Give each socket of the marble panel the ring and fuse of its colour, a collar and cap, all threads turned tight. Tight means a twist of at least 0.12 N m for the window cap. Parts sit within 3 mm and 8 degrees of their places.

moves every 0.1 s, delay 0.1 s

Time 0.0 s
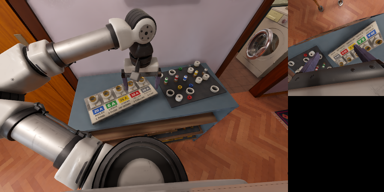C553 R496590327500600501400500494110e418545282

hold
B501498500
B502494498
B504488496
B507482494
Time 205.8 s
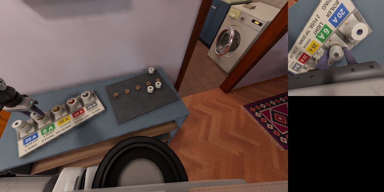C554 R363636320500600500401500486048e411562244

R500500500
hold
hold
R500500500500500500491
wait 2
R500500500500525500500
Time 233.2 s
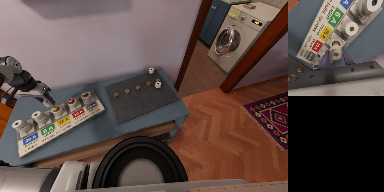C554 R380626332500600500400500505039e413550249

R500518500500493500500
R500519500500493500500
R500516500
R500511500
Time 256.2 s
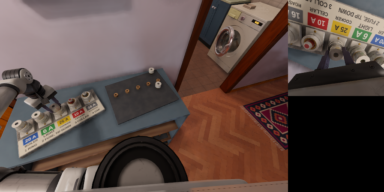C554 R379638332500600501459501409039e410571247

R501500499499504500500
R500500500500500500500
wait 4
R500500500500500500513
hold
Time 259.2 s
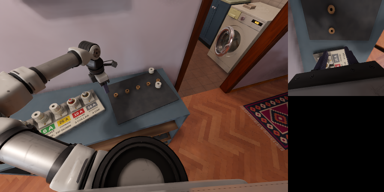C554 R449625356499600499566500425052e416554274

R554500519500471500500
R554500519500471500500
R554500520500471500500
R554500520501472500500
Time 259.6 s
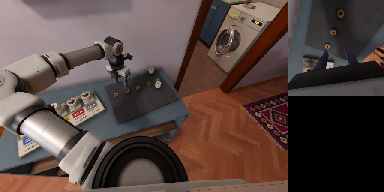C554 R472625364499600499591500458052e423551290

R555500519501472500500
R554500519501471500500
R554501519501471500500
R554505519500471500500
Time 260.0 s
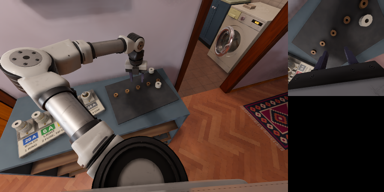C554 R495625372500600500600500497052e435548306

R552511519500471500500
R549517518501472500500
R541522515501475500500
R531523511501479500500
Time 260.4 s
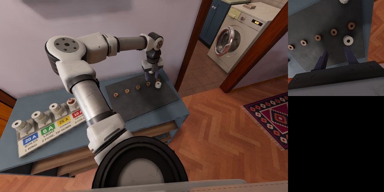C554 R516629380500600499593500537052e451550320

R520520507501485500500
R513514504501490500500
R506507502500495500500
hold
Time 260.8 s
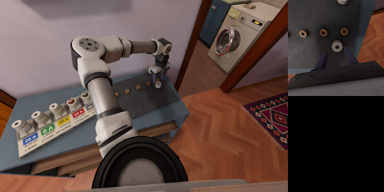C554 R526637383500600500583500556052e459554327

hold
hold
R500505500
R500511500
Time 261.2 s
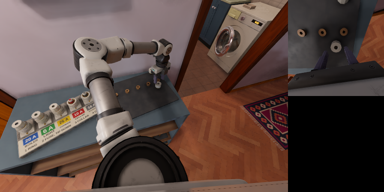C554 R527638383500600500581500559052e460554327

R500515500
R499515500
R500515500
R500514500
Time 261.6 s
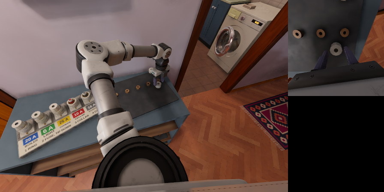C554 R526644383500600500581500559052e460557328

R500513500
R500511500
R500506500
R500502500
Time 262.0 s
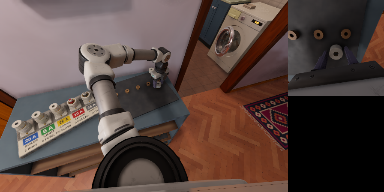C554 R527649383500600500581500559052e461560329

hold
hold
R500500500500500500479
hold
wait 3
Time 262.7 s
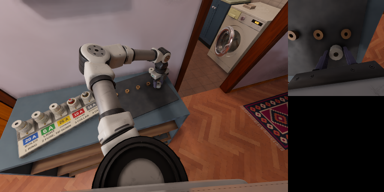C554 R527649383500600500581500559040e461560329

hold
hold
R500500500500500500491
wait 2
R500492500
R500482500
R500466500501497500500
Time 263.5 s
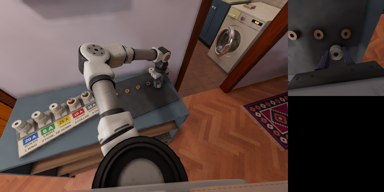C554 R527648383500600500581500559039e461559329

R498455499500493500500
R488451497500488500500
R476455493500484500500e477483481
R461468488500479500500e465494476
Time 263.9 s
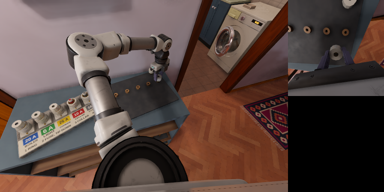C554 R523630382500600500573500568039e458550325

R451483485499475500500e461496471
R446494484499473500500e459504469
R445498483500473500500e461505467
R445500483500473500500e465501465
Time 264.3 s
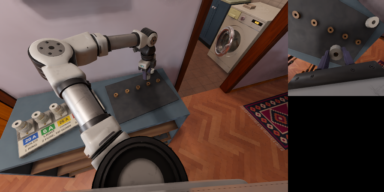C554 R504623376500600500545500589039e443548314

R445500483500473500500
R445500483499474500500
R445500483499474500500e472507463
R445500483500473501500e474511464
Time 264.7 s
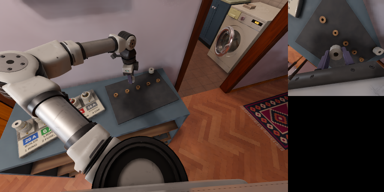C554 R484623370500600500513500599039e430547299

R445501483500473501500
R445500483500473500500
R445500483500473500500
R444500483500474500500
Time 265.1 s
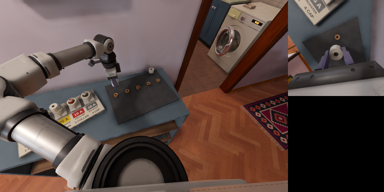C554 R458623363501600500470500595039e420549283

R444500483499474501500
R445500483499473501500
R445500484500473500500
R445499484500473500500
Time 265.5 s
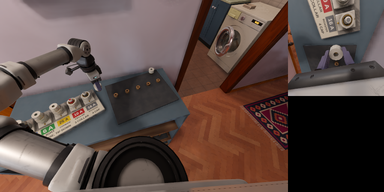C554 R435623356500600500436500577039e417548270

R445499483500474500500
R445500483500474501500e496503480
R447501484500474501500
R453502486500477500500
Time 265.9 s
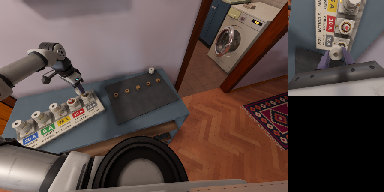C554 R412623349500600500412500548039e415548261

R461503488500481500500
R472505491500486501500
R482505495500490501500
R492503498
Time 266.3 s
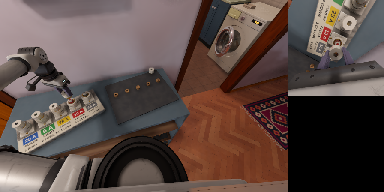C554 R397624345500600500403500524039e414549257

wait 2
R500499500500500500500
hold
R500503500500499500500
R501510500500497500500
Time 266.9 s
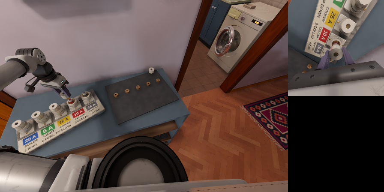C554 R396625344500600500402500522039e414550257

R501517501500495500500
R501520501501494500500
R500518500501495500500
R500514499
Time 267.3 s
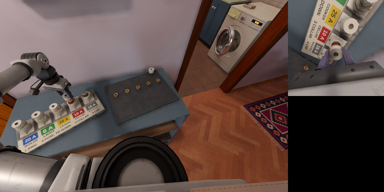C554 R396631345500600500401500516039e413552258

R500508500
R500504500
hold
hold
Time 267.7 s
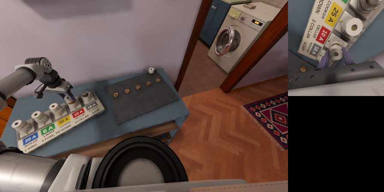C554 R396634345500600501401500514039e413554258

R500501500500525501500
R500501500500549501500
R500501500500562501500
R500501500500563501500
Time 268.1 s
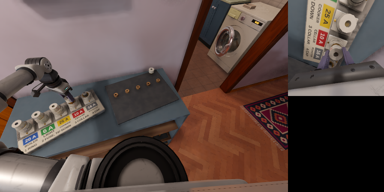C554 R396634345500600501406500535039e412555257

R500501500500564500500
R500501500500564500500
R500501500500563500500
R500501500500563500500
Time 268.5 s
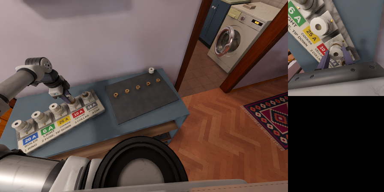C554 R396634345500600500479500598039e411559257

R500501500500563500500
R500501500500563500500
R500501500500563500500
R500501500500563500500
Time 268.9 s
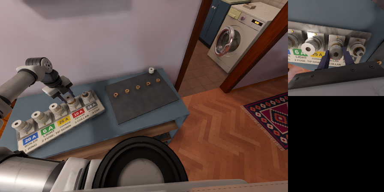C554 R396635345500600500563500578039e411562256

R500502500500563500500
R500502500500563500500
R500502500500563499500
R500502500500563499500
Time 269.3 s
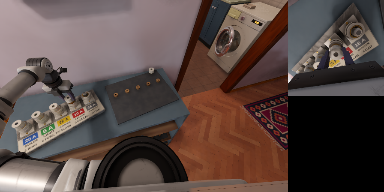C554 R396635345499600501600501500039e410565256

R500502500500563500500
R500502500500563500500
R500502500499563499500
R500502500499563500500
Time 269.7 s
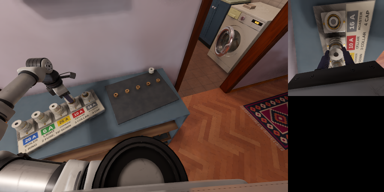C554 R396635345499600501562501422039e410567255

R500502500499563500500
R500502500499563500500
R500502500499563500500
R500502500499563500500
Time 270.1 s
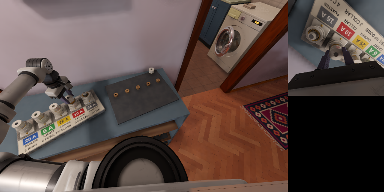C554 R396635345500600501478501402039e410569255

R500502500499563500500
R500502500499559500510
R500502500499538500509
R500502500499516500500
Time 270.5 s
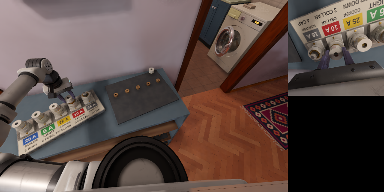C554 R396635345500600501411501454039e410570255

hold
hold
hold
hold
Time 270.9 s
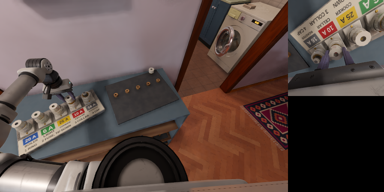C554 R396635345500600501405500468039e410570255

hold
R500499500500495500500
R500499500500475500500
R500500500500453501500e500500499
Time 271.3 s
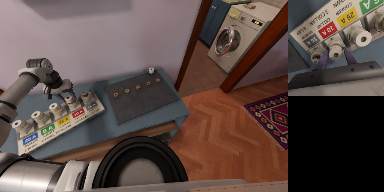C554 R396636345500600500406500465048e410570255

R500500500500440501500
R500500500500438500500
R500500500500437500500
R500500501500437500500
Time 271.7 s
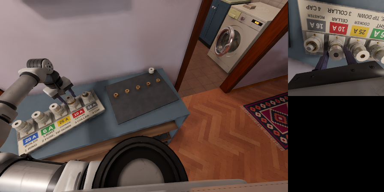C554 R396636345500600500455500411048e410570255

R500500500500438500500
R500500500500438500500
R500500499500438500500
R500500500500437501500
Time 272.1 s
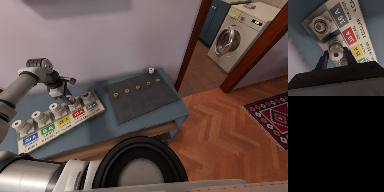C554 R396636345500600500541500409048e410568255

R500500500500437501500e500499500
R500500500500438500500
R500501500501438500500
R499500500500437500500
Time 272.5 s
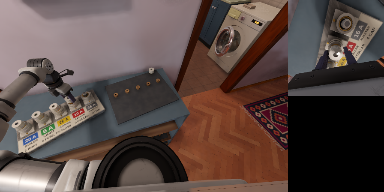C554 R396636345500600500597500474048e410567255

R500500500500437500500
R500500500500438500500
R500500500500438501500
R500499500500438501500
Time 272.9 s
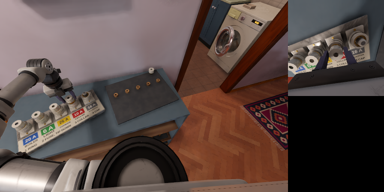C554 R396636345500600501581500558048e410565256

R500500500500438500500
R500500500500437500500
R500500500500437500500
R500500500500438500500
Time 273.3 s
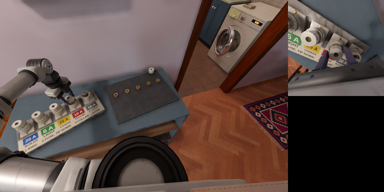C554 R396636345500600500506500600048e411561256

R500500500500438500500
R500500500500438500500e501495501
R500500500500437500500
R500500500500441500483
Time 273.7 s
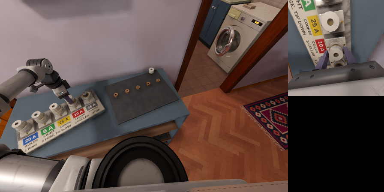C554 R396636345500600500427500568048e411558257

R500499500500462501500
R500500500500485500500
hold
R500500500
